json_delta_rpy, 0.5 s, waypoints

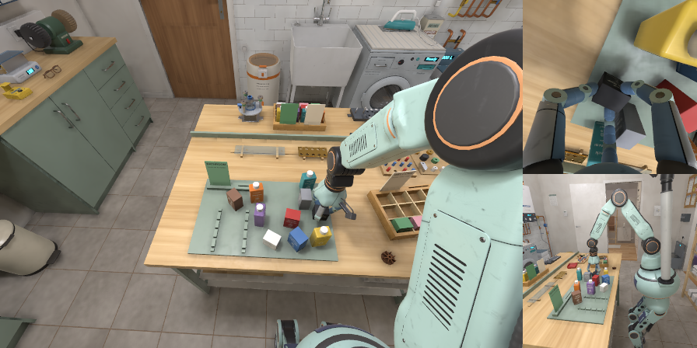R 398 21 53, 0 0 -100, 5 100 0, 38, tips 0 -28 146, 24 13 146, -24 13 146. Base. Camera 47 214 683, 62 3 -78, 5 -100 0

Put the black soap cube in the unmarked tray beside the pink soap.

{"arm": {"position": {"x": 0.0, "y": 0.0, "z": 16.0}, "grip": 0.16, "thumb": {"thumb_x": 0.0, "thumb_y": 9.1, "thumb_z": -3.2}, "index": {"index_x": -13.3, "index_y": -6.4, "index_z": -4.9}, "middle": {"middle_x": 12.9, "middle_y": -6.6, "middle_z": -5.2}}, "base": {"forward": -0.1, "left": -0.2, "turn_left": 0.0}}
